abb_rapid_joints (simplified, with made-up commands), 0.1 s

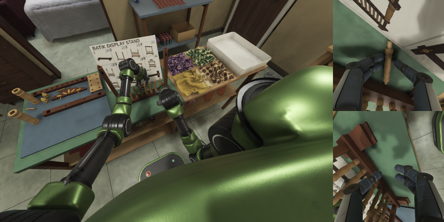R joints -11 -7 139 -20 -74 -147, 495 -174 67, 38 9 -92, -87 38 -32, 28, tips 0 -23 145, 12 22 147, -12 22 147. L joints -26 47 57 26 -73 139, 687 -125 20, 0 0 -100, 40 -92 0, 24, tips 0 21 145, 12 -19 146, -12 -21 146. Torso joints 485. Base. Head -26 61. Camera 93 -29 673, 43 -21 -88, -43 -90 0
T_ROB_R: MoveAbsJ [-11.4,-7.2,139.0,-20.5,-74.3,-147.4], v10, fine, tool0;
T_ROB_R: g_MoveTo 28.2;
T_ROB_R: Set_thumb [0.0,-23.1,145.4];
T_ROB_R: Set_index [11.5,22.1,146.7];
T_ROB_R: Set_middle [-11.5,22.4,146.9];
T_ROB_L: MoveAbsJ [-25.9,46.8,57.4,25.9,-73.2,138.9], v10, fine, tool0;
T_ROB_L: g_MoveTo 23.9;
T_ROB_L: Set_thumb [0.0,21.1,145.0];
T_ROB_L: Set_index [11.5,-19.0,146.4];
T_ROB_L: Set_middle [-11.5,-20.9,146.2];
Set_torso [485.5];
Set_base [0.0,0.0,0.0];
Set_head [-25.7,61.1];

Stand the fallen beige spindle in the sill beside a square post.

T_ROB_R: g_MoveTo 28.9;
T_ROB_R: Set_thumb [0.0,-23.3,145.4];
T_ROB_R: Set_index [11.5,22.3,146.7];
T_ROB_R: Set_middle [-11.5,22.5,146.8];
T_ROB_L: MoveAbsJ [-26.0,46.7,57.1,25.9,-72.8,138.7], v30, fine, tool0;
T_ROB_L: g_MoveTo 16.4;
T_ROB_L: Set_thumb [0.0,17.1,145.1];
T_ROB_L: Set_index [11.5,-14.0,146.4];
T_ROB_L: Set_middle [-11.5,-16.9,146.2];
Set_head [-25.6,61.1];
